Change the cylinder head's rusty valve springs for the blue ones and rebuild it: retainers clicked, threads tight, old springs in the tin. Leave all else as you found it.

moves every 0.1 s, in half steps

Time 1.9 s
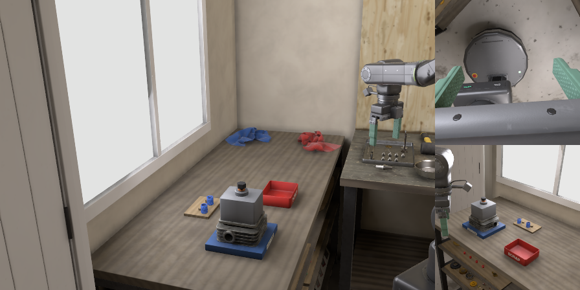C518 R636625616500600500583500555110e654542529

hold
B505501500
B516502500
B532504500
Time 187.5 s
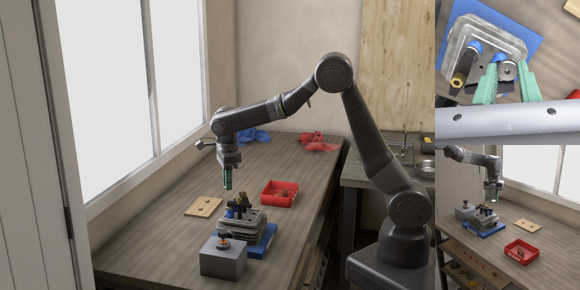C518 R505655603499600500481500598024e580556566

R530520484
R514530494
R506528500
R503516500
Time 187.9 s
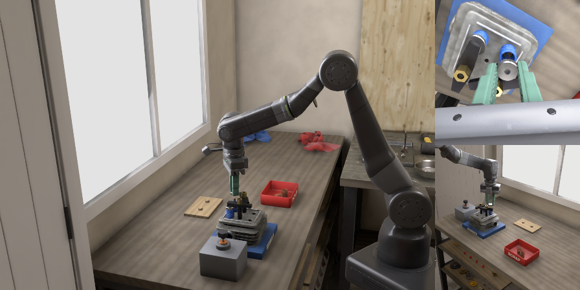C518 R509660600500600500480500598024e581555565

hold
R503498500
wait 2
R503506500
R503514500
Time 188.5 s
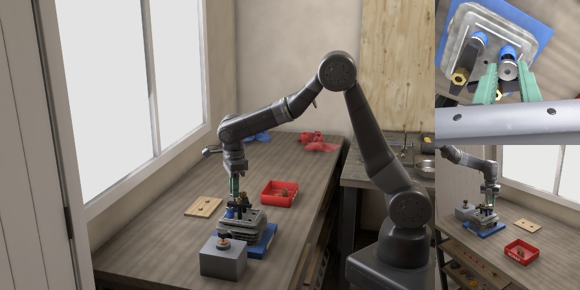C518 R509662601500600500481500598024e580556565

R503516500
R503514500
R503508500
hold
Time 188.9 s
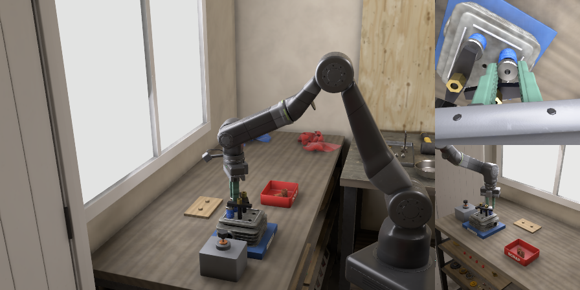C518 R509665601500600500481500598024e579556566

hold
R503502500
R503506500
R503508500
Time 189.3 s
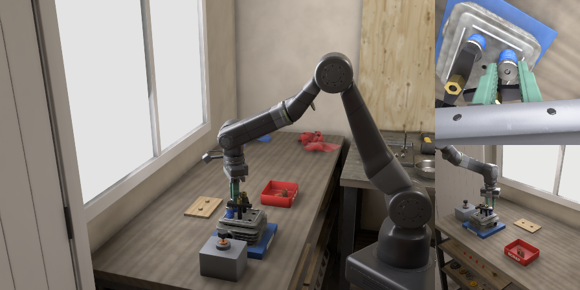C518 R509667601500600500481500598024e578557566

R503508500500500500510
R503504500500500500509
hold
hold
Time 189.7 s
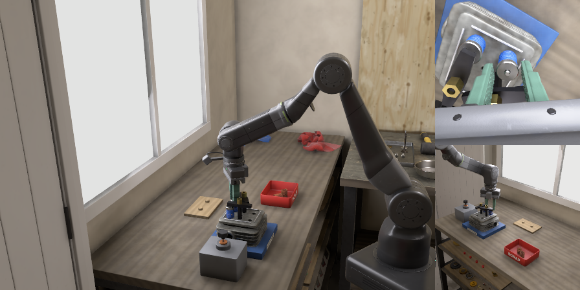C518 R509668601500600500481500598033e577557566

hold
R503492500
R503488500
R503486500
R503486500
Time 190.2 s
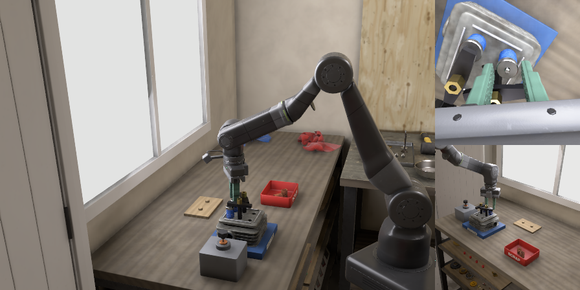C518 R509666601500600500481500598033e578557566

hold
hold
R503500500500500500480
hold
hold
